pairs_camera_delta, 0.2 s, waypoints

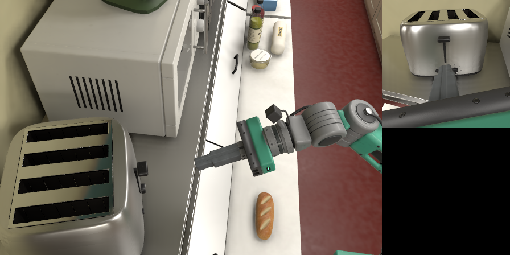R 22 76 827, -94 31 14, -20 -84 51, 0. Camera 1328, 0 -66 -75

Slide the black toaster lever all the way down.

position x=-20 y=-6 z=-22 rotation rx=-7.3 ry=-4.8 rz=+5.5
